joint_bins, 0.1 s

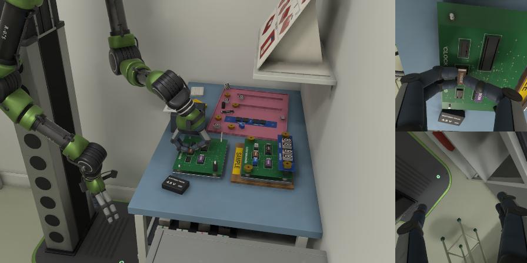R joints 1 -37 91 20 -71 31, 145 -204 603, 26 -13 -96, 70 -65 28, 126, tips 0 -75 146, 12 74 147, -12 74 147. L joints -50 9 92 -30 -74 -130, 431 -118 829, 0 0 -100, 100 -3 0, 7, tips 0 11 126, 12 -13 129, -12 -13 129. Torso joints 646. Base. Camera 599 -1119 1503, -12 85 -51, 99 15 2

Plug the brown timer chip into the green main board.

127 128 128 128 128 128 255 128 128 128 128 128 128 128 128 128 128 128 129 128 127 127 20 128 129 128 128 127 128 128 127 128 128 128 128 128
